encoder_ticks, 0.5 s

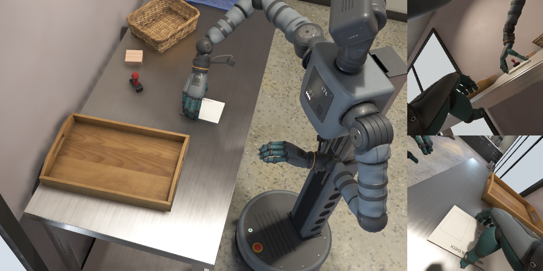R joints 70 83 -96 104 115 -38 -54, 373 -281 16, -2 3 -100, 57 82 1, 96, tips 14 -13 123, 20 99 125, 4 100 125, -13 97 121, -27 92 108. L joints -3 36 -95 112 -105 -74 106, 219 -16 14, 78 -34 -53, -48 21 -85, 45, tips 15 -17 125, 21 -77 126, 4 -77 125, -13 -78 122, -28 -79 109. Torso joints 798. Camera 749 701 1252, -23 -55 -80, -95 31 5
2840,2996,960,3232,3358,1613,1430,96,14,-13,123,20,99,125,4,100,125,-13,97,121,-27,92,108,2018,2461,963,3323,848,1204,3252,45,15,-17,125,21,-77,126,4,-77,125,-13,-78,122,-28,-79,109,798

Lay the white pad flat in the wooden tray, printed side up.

2914,2915,858,3397,3095,1683,1742,81,15,-4,125,21,95,126,4,98,126,-13,95,122,-28,96,106,2018,2460,963,3325,848,1204,3250,45,15,-17,125,21,-77,126,4,-77,125,-13,-78,122,-28,-79,109,797
